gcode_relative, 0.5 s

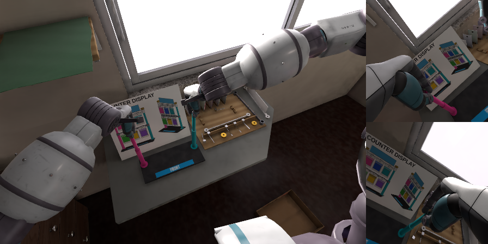R 650 155 289, -1 1 -100, 99 14 -1, 4, tips 20 45 153, 30 70 154, 6 70 154. L 608 424 289, -1 1 -100, -100 3 1, 2, tips 23 -44 153, 30 -64 153, 6 -69 155. Base. Camera 132 279 865, 63 -9 -77, -21 -98 -5

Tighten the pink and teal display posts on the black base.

T1 G91 G1 X1.8 Y0.9 Z-0.1 A-0.2 B-0.3 C-39.3 S0.0
T1 M100 (thumb) 1.1 0.1 -0.1
T2 G91 G1 X-1.4 Y1.3 Z0.8 A0.0 B-0.3 C-39.5 S0.0
